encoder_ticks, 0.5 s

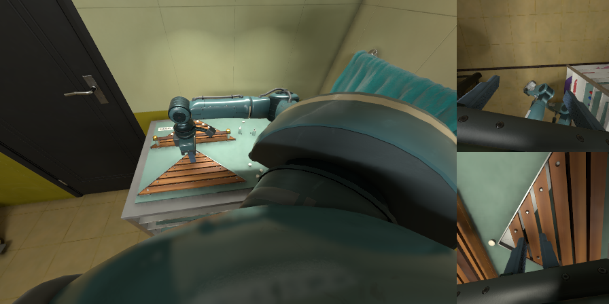R joints 54 56 -63 108 70 -92 -2, 429 -272 46, 0 0 -100, -74 67 0, 23. L joints 98 97 -78 121 -81 107 -123, 302 435 237, 1 0 -100, 52 -85 0, 110. Torso joints 265. Base. Head -51 48. Camera 79 -61 503, 42 -52 -75, -78 -63 0
2665,2686,1330,3272,2849,1000,2031,23,3161,3148,1157,3421,1126,3261,643,110,265,0,0,2048,1467,2597

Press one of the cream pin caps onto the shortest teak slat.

2714,2690,1318,3191,2879,1005,1515,22,3161,3147,1157,3421,1126,3261,644,110,265,0,0,2048,1467,2597
